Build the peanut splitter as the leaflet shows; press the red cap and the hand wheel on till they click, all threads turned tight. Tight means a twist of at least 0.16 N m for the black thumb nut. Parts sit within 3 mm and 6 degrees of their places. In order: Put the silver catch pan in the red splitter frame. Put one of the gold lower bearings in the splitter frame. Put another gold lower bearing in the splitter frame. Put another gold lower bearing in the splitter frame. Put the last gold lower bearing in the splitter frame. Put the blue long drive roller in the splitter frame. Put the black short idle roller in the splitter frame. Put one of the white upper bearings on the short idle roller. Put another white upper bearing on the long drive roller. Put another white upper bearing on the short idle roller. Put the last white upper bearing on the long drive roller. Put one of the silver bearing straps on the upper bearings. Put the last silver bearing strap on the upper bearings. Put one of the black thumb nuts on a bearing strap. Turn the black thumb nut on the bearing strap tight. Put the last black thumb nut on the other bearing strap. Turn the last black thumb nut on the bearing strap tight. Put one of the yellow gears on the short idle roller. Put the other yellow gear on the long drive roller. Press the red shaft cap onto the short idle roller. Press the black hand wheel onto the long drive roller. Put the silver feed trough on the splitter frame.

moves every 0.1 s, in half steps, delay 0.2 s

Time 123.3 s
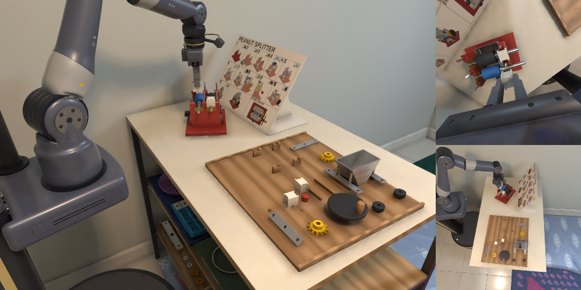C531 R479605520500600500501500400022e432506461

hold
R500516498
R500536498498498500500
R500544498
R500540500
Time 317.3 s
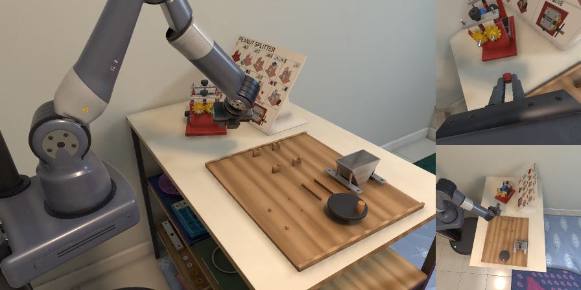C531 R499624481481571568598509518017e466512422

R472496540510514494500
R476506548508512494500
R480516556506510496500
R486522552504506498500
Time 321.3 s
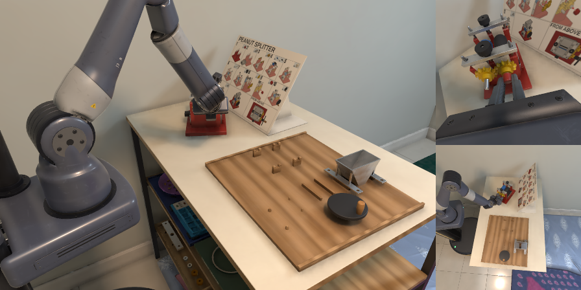C531 R489628509498561579600501502017e461515438

R500500508
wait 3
R500500510
hold
R500500512
hold
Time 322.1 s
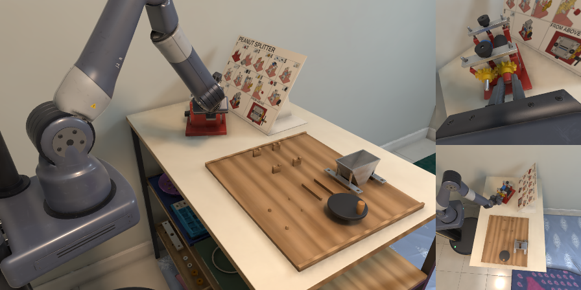C531 R489627509498561579600501502017e461515439

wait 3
R500500506
R500500500
R500500494
R498500490
R498500490
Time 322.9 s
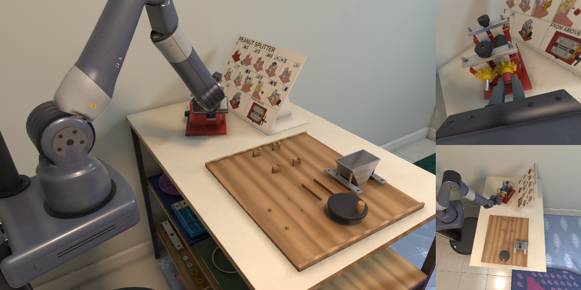C531 R489627509498561579600501502017e461515439

R500500494
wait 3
R500500500
R500500506
R500500506
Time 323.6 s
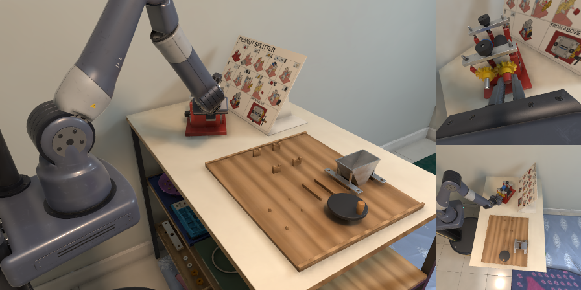C531 R489628509498561579600501502017e461515438

R500500504
hold
R500500500502500500513
hold
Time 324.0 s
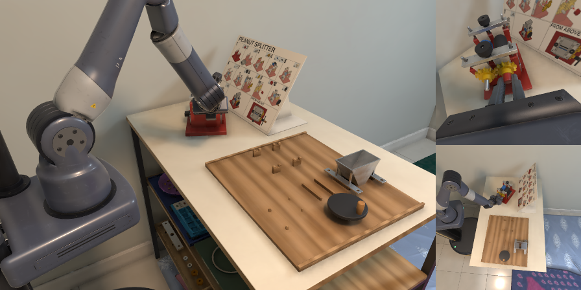C531 R489628509498561579600501502017e461515438

hold
hold
R500496496
R500486482
R498474466
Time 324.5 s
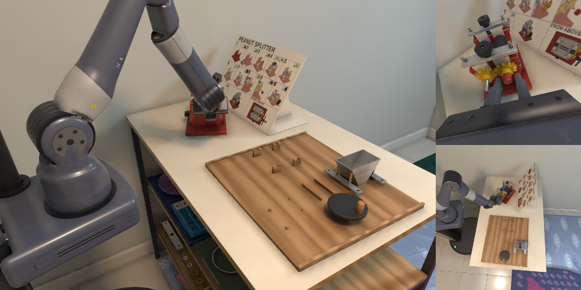C531 R489628510498560580600501502030e461516439

R498468458
R498468460
R500480476
R500494492
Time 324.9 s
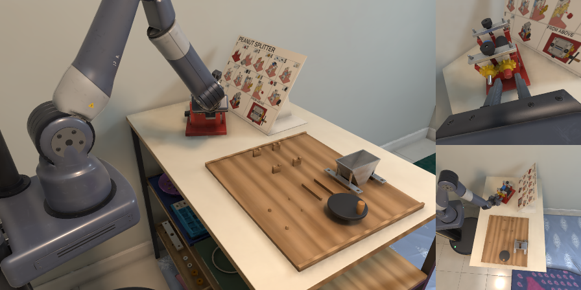C531 R489623504498560580600501502030e459512434

hold
hold
R518500476496492500540
R538504450492484500540
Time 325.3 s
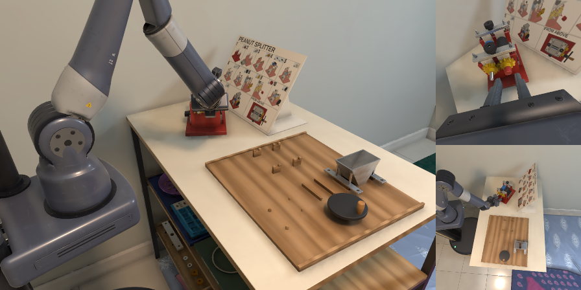C531 R489621501498560580600501502030e458510431

R556506430488480500540
R564508418484476500540
R571510408478476502540
R573510404474478502540
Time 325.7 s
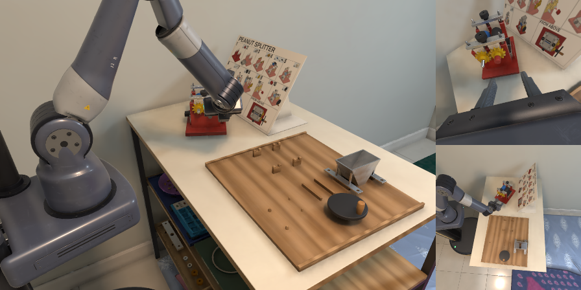C531 R499622490488565575599501514058e463511426

R573510406470480500534
R575512406464482500500
R577512404460486498500
R577510404458490496500
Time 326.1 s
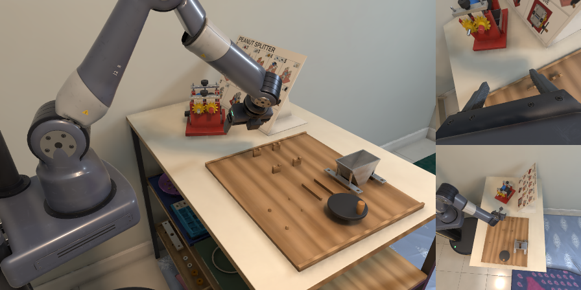C531 R515624469477579557595507530094e472515419

R577510404456494496500
R577510404452498494500
R581508402448502490500
R581506402446506488500
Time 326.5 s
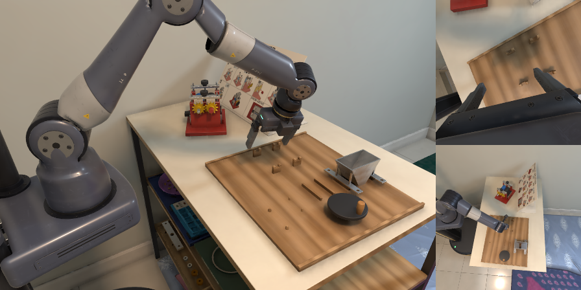C531 R533627448475593528593515532106e479521416

R579506402444510488500
R579506402442514486500
R581504402440516482500
R579502404442518478500
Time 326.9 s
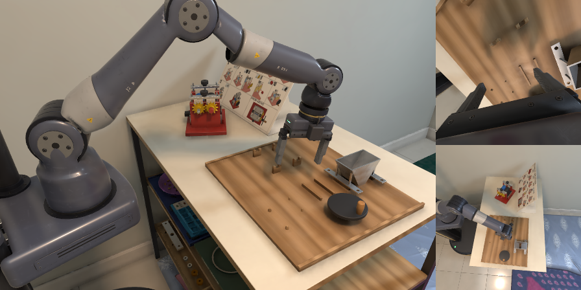C531 R551628426484598489596518520106e485529416

R575500408444520476500
R567500416448520478500
R544512434462516484500
R522524454478508490500
